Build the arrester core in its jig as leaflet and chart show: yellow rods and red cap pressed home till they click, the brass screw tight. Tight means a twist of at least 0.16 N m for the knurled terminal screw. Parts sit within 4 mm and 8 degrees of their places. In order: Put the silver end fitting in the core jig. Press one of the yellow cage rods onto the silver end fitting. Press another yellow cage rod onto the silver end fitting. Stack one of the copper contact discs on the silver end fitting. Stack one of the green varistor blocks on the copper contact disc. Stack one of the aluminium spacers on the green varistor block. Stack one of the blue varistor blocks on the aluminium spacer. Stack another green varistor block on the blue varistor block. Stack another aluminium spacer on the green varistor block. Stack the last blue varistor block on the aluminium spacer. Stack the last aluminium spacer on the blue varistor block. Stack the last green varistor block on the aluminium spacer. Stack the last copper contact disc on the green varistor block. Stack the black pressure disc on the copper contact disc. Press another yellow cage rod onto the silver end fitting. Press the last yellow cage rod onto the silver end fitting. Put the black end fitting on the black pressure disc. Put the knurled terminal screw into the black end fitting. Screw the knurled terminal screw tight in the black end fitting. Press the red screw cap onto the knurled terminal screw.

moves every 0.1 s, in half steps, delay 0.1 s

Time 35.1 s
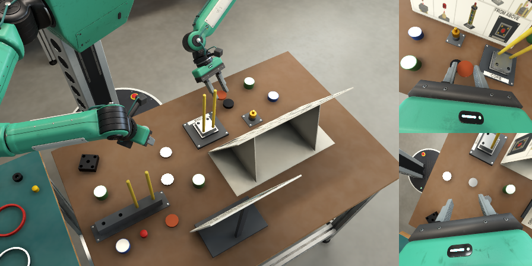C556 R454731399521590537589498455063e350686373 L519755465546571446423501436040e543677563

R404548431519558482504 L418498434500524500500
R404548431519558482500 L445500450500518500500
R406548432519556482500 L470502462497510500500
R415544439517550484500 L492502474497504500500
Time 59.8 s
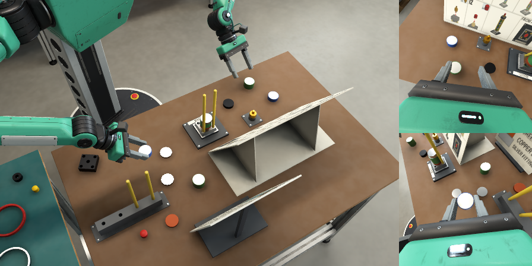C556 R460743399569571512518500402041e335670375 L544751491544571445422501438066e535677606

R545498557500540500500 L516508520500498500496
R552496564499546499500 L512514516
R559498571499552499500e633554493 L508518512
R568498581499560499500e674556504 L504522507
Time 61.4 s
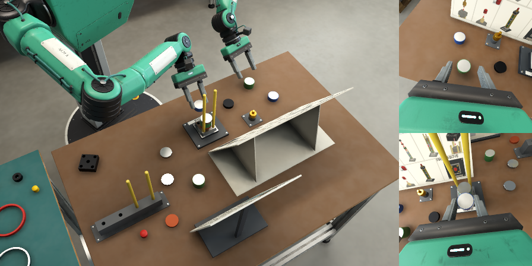C556 R502744445534570438413500451041e435683404 L548756495545571445422500437063e534679609

R500498497e501496501
hold
hold
hold
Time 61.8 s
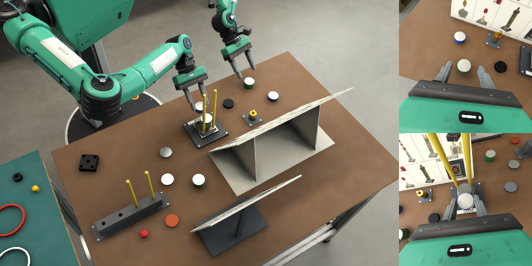C556 R503745444535570438413500451041e435682404 L548756495545571445422500437063e534679609

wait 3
R496498498 L496498498
R494500497
L496496498
hold
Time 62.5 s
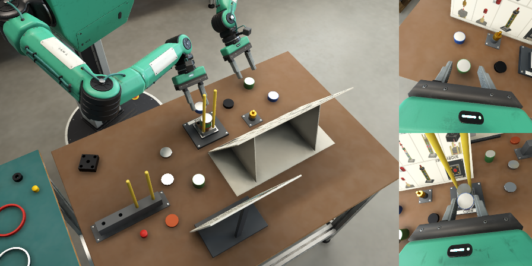C556 R502745444535570438413500451041e435682403 L548756495545571445422500437063e534679609

hold
R499496499
R505498490500502500500
R512498481
R515500475
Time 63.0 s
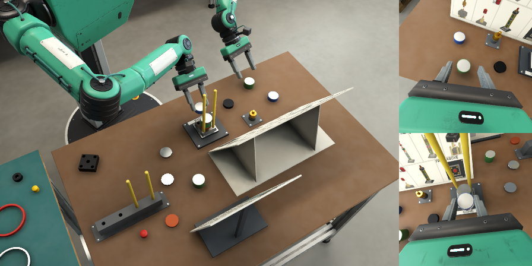C556 R503745443534570437413499452041e435682403 L548756495545571445422500437063e534679609

R516500474
R513500476
R510500482
R506500489
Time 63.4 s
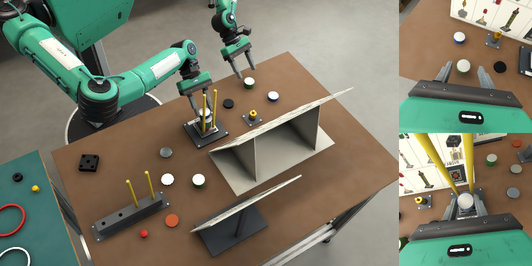C556 R507745438534570437412499452041e433682402 L548756495545571445422500437063e534679609

R502500493
R499504499
R497508500501500499515
hold
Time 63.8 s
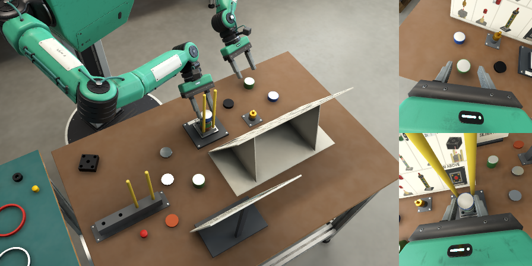C556 R508746436534570437412499452041e433682402 L548756495545571445422500437063e534679609

hold
hold
L499498499
hold
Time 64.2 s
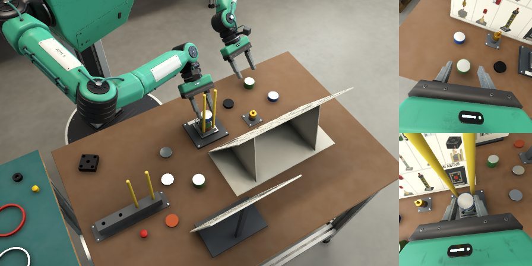C556 R508746436534570437412500452041e433682401 L548756495545571445422500437063e534679609

hold
hold
hold
hold
L504512496500498500500
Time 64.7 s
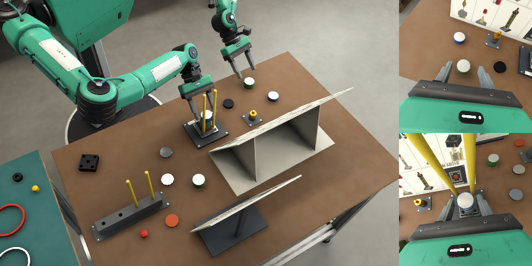C556 R508747436534570438412500452056e433683401 L548756495545571445422500437063e534679609

L512528492
L510536490
L507536493
R497498500 L503534494
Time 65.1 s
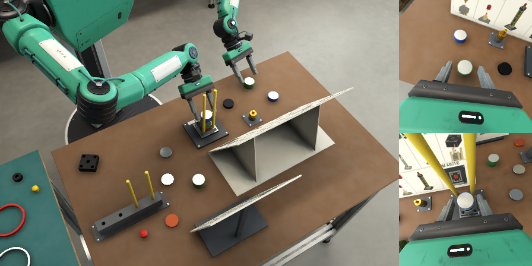C556 R508747436534570438412500452056e433682401 L550762493545571446423500436063e535681606

L502530496
L500518497
hold
hold
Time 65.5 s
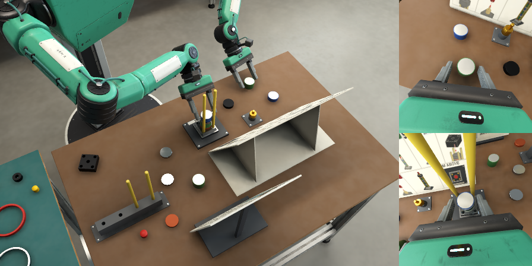C556 R508747436534570438412500452056e433682401 L551768492545571446423500436063e536684604

hold
L497496500500500500460
L499498499500500500460
L499498499500500500460
L497498500
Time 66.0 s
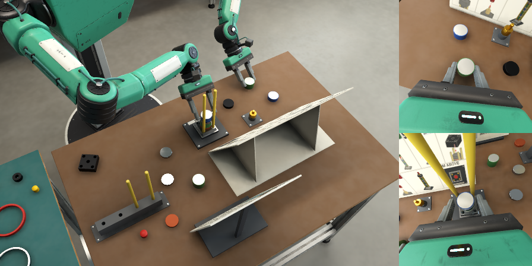C556 R508747436534570438412500452056e433682401 L551767492545571446423500436041e536684604

hold
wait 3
R487488518 L496476498
R474478533 L492452494
R455472534e506474503 L472432477499502499500
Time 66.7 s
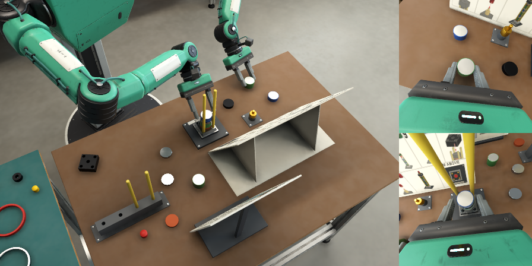C556 R506746439534571438412500452056e433682402 L551765492545571446423500436041e536683604

R437474518500502500505e499454496 L446430455499506499500
R421484481e473458471 L421440431500508500500
R412494445500504500500e444478443 L406454418500508500500
R402504422501504501500e419486431 L398462412500510500500
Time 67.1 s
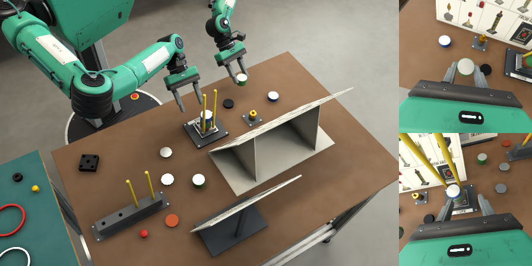C556 R493742439534570437412500452061e431675400 L539753482543571444420500439041e538679598

R396502416501504501500 L398460412500510500500e525494386
R394500416 L401460415500510500500e518492379
R394500416500504500500 L401460415497510500500e511492377
R395502415500506500500 L405464419497510500500
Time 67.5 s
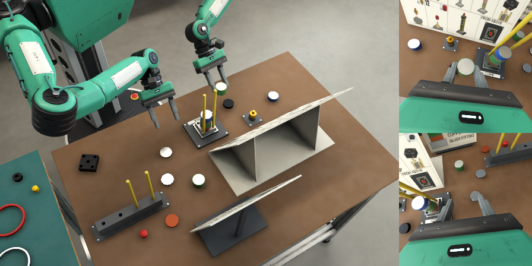C556 R472742422533571437411500454061e412672385 L518745464539571441416500445041e543678575

R394504416500506500505 L414468427500508500500
R395504418e357494456 L439478442500506500500
R396502419501504501500e352486469 L463484455
R405500425e352486480 L485494470
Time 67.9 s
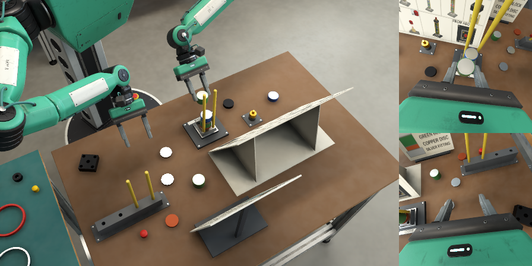C556 R450744405531571437410501457066e383670374 L503740450536571439414500449041e542677553

R414500432e359496493 L498500477499502499500
R436500450500502500500e390500500 L508502482
R456500468e428502505 L512502483
R481498485499502501503 L507502490
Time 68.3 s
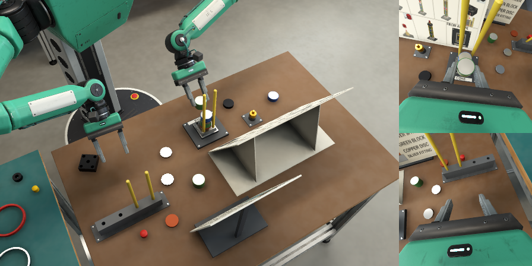C556 R434744392530571437409501458066e355669372 L503740445536570439413500450041e542677547

R493498496
R499498501500500500495
hold
hold
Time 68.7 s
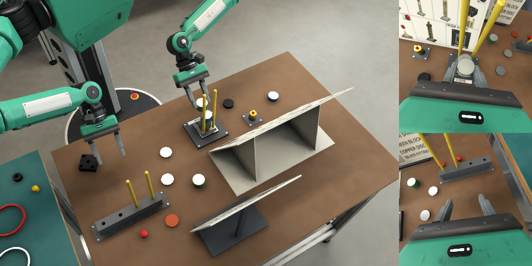C556 R432744391529571436409500459064e350669372 L503741444535570438413500450041e541677546

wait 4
R500498503
R501498504 L501498504
hold
hold
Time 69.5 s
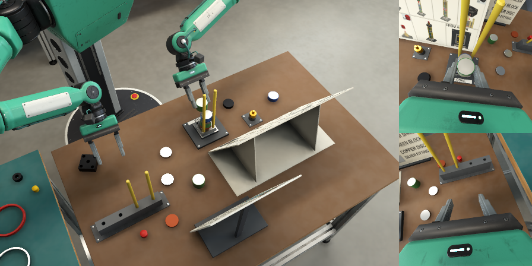C556 R432744391529571436409501459064e350669372 L503741444536570438413500450041e541677547

L498496504
hold
L499496501
L503498494
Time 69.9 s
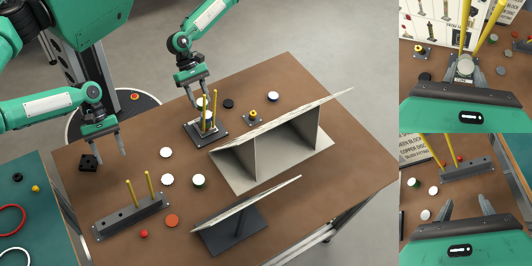C556 R433744391529571436409501459064e350669372 L503741444536570438413500450041e541677547

L508500485
L511502479500502500500
L511502479
L509502483
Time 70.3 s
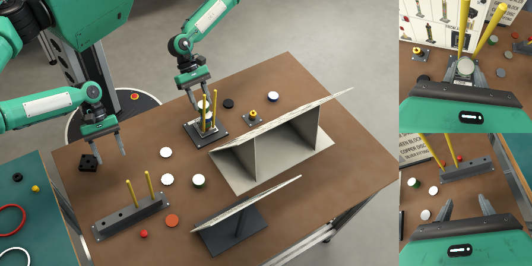C556 R433744391529571436409501459064e350669372 L505741441535570438413500451041e541677545

L507502487
L504500493
L500500497
L499504501
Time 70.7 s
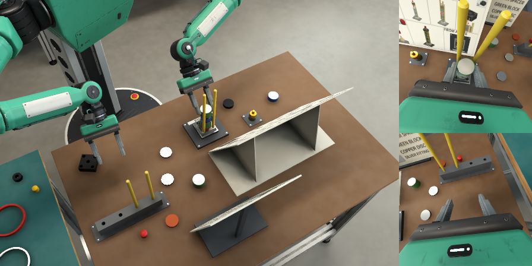C556 R433744391529571436409501459064e350669372 L507742438535571438413500451041e541678544

L500508503500500500515
L500508503
hold
hold
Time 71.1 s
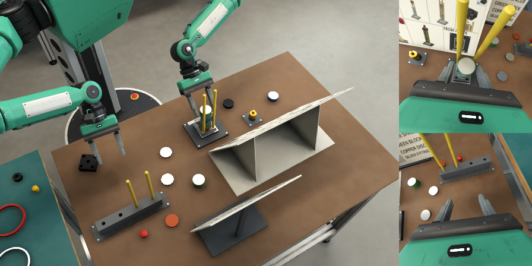C556 R432744391529571436409501459064e350669372 L507744437535571438413500451056e541679543

hold
hold
R518502516499502499500 L491488520
R540506531497504500500 L483480538
R569512550499504501500e633510501 L486476558499498501500
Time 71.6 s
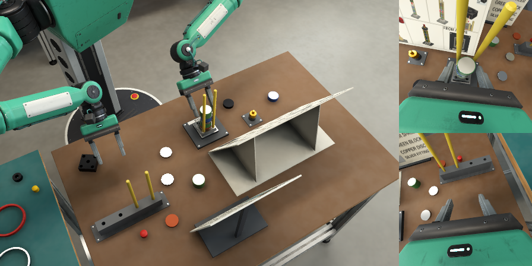C556 R434744392529571436409501459064e353669372 L506743438535571438413500451056e541678544

R589516562499506501500e654516509 L499480572500496500503
R603518571500506500500e665526526 L530492579500496500500
R604520575499506499500 L561508577500494500503
R596518569499506499500e633532542 L583520579500492500500
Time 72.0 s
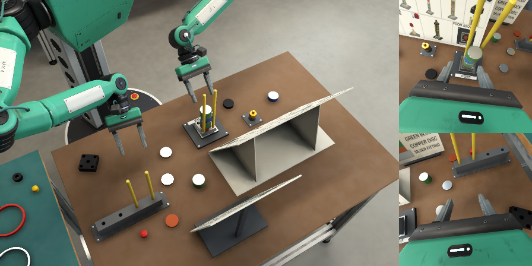C556 R451748403526571434407500463064e383673374 L507740452536570439414500449059e543676556

R580516559500506500500e610522544 L591520579500492500500
R554518540e574518535 L600522574500492500500
R530524524e540526522 L606522565500492500500
R513524507e517524512 L610520550500492500500
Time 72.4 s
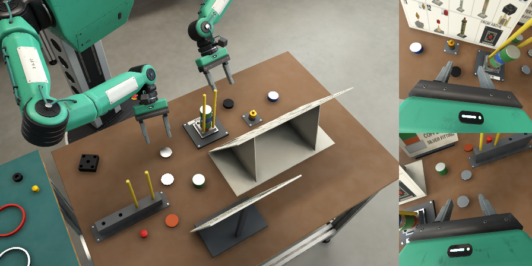C556 R468752415523571433406500467064e406678382 L526744468539571441417500444062e543677580

R501526501e507516504 L613522539501492499505
R497518500 L618524529503492500500
R497504500499500499500 L617522522500492500500
L601516517500492500497e500490503
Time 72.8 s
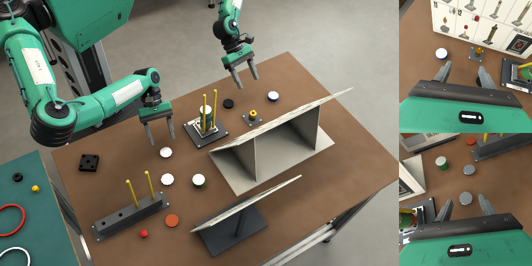C556 R470757416523571433406500467064e409682383 L550750476542571444420500440067e540677593

R497498500 L582516514e502494493
L554516507
L527524505500498500500
L510524502
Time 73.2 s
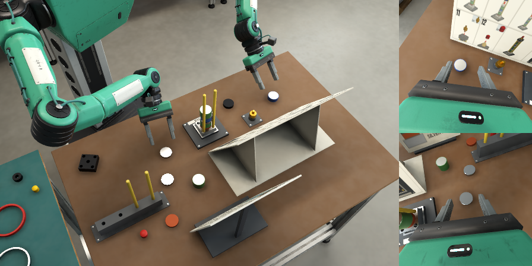C556 R470757416524570433406500467064e409682384 L569754479544571445422499437064e540676594

L501522501
L497512500
L497502500
L497498500
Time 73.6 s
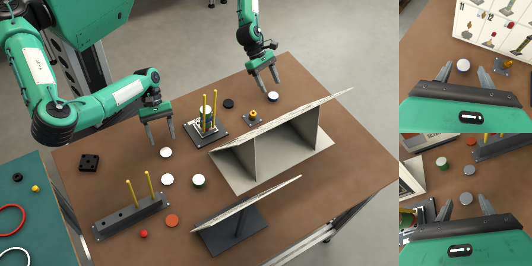C556 R470757416524570433406500467064e409682384 L570758479544571445423499437064e540678593

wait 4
R497500497 L496498498
hold
hold
R497498500
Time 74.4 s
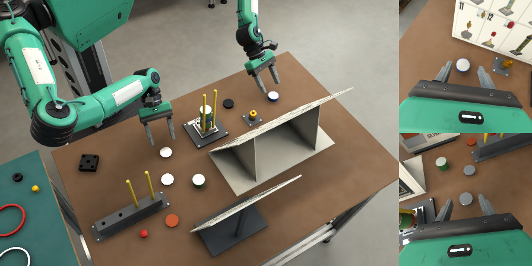C556 R470757416524570433406500467064e409682383 L570759479544571445423499437064e540678593

hold
R499500499
R502516493
R505532487501500501500
R505540485
R505536485
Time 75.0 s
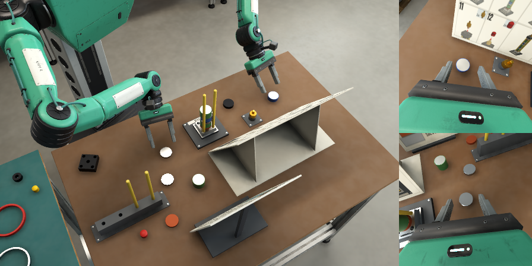C556 R471761414523570433406500467064e408684383 L570759479544571445423499437064e540678593

R503532486
R503526489 L497496500
R500514494501500499500
R499504499
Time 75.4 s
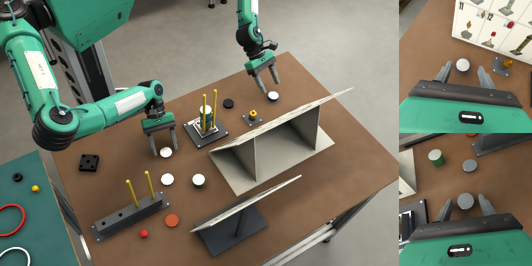C556 R472768411523571433406499467064e408688384 L570759479544571445423499437064e540678593

hold
hold
R497502500500500500460
R497502500500500500460
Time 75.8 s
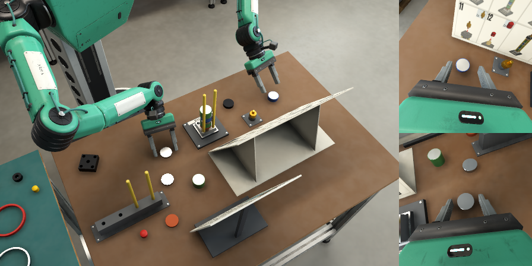C556 R472768411524571433406500467064e407688384 L570758479544571445423499437064e540678593

R497502500500500500460
hold
hold
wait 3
R497480500
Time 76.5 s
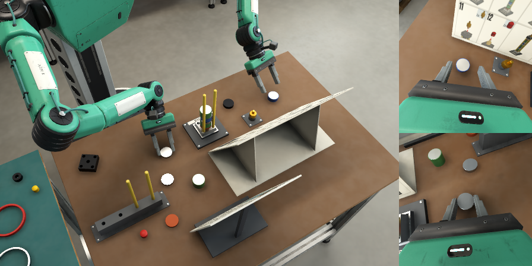C556 R473768411524571433406500467040e408688384 L570758479544571445423499437064e540678593

R500454503501498501500e500470497
R515426519500496500500e511454500
R528410542500494500500e532450514
R543406564500492500500
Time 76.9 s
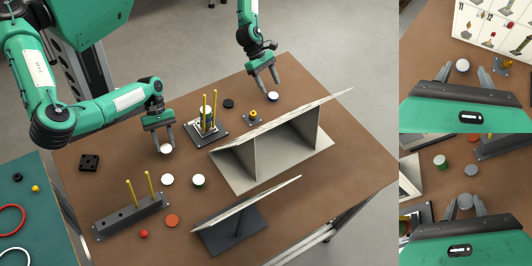C556 R474760413524571434406500465040e408683383 L570758478544571445423499437064e540678593

R554410578500490500500
R558414582500490500500
R557420584499490499500
R558436585499488499500e570464560
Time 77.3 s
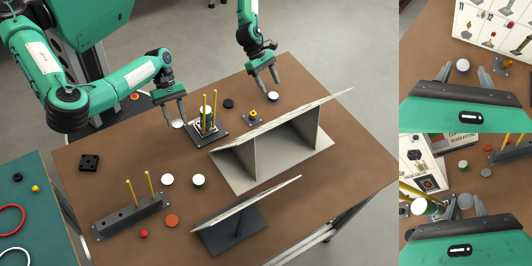C556 R485741428528571436409500459040e420674390 L570758479544571445423499437064e540679593

R560456584500490500500e572450567
R550478568500492500500e560456564
R540494548500494500500
R526504516501496499500
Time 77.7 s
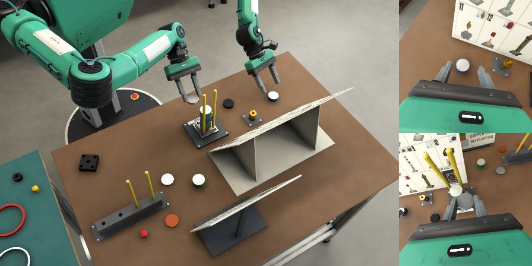C556 R497732444533571437412499453040e434665403 L570758479544571445423499437064e540678592

R519504493 L497496497
R510506482
R509504483
R506502489
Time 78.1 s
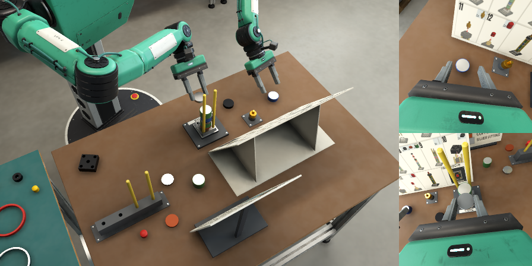C556 R502733445534571438412500452040e436666405 L570758478544571445423499437064e540678592

hold
hold
hold
hold
R503498492
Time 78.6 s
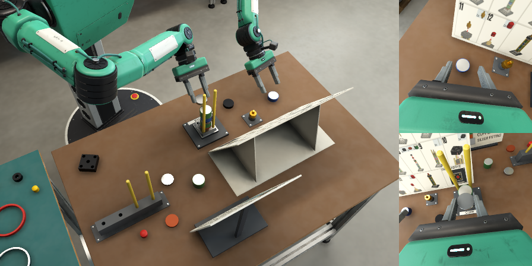C556 R503733444534571439412500452040e435666404 L570758478544571445423499437064e540678592

R508500482500498500500
R512502475
R512502475
R511502479
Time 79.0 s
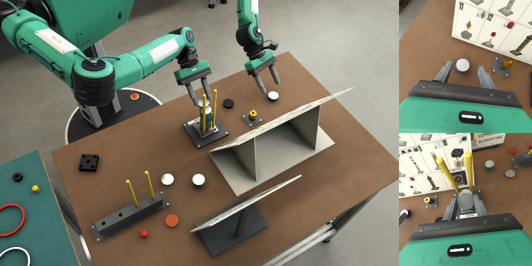C556 R505734440534571439413500451040e434666403 L570758478544571445423499437064e540678592

R509504483
R505504490
R500502494
R497504497
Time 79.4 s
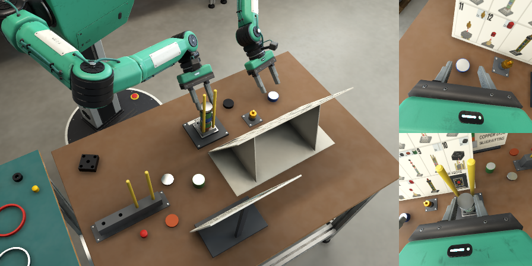C556 R507735437534571439413500451040e433667402 L570758478544571445423499437064e540678592

R499508499500500500516
hold
hold
hold
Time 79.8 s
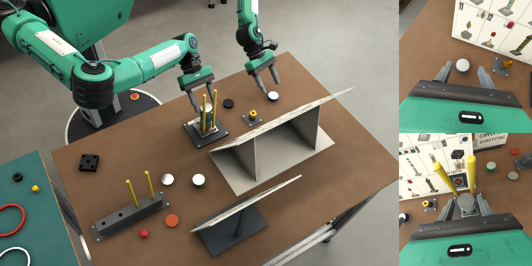C556 R508736437534571439413500451056e433668402 L570758478544571445423499437064e540678592

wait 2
L506510497500498497500
L514522495
L514530492
L510528490
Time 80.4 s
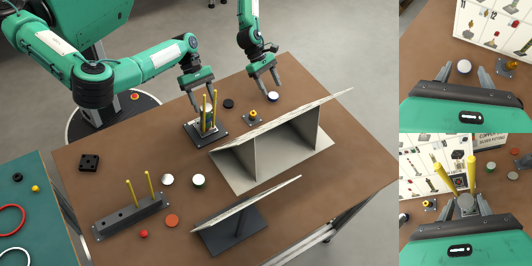C556 R508736437534571439413500451056e433667402 L572762478546571446423500436064e540680591

L503526492
L503522494
L500514497
hold
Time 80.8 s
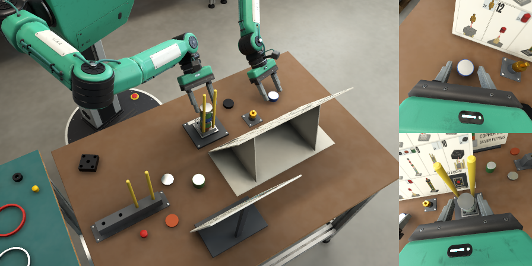C556 R508736437534571439413500451056e433667402 L574768476545571446423500436064e541683588

hold
hold
L497498500500500500460
L497498500500500500460
L497498500500500500473
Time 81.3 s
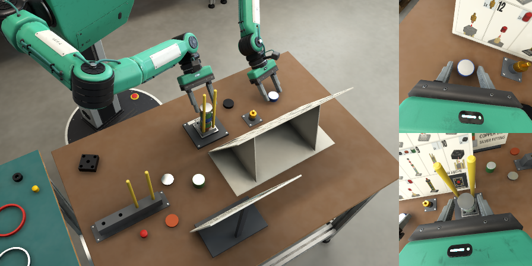C556 R508736437534571439413500451056e433667402 L574768476545571446423500436049e541684588

hold
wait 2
R485490517 L496474498
R474480533499500499505 L489452497
R454476538499502499500 L466430488500502497500
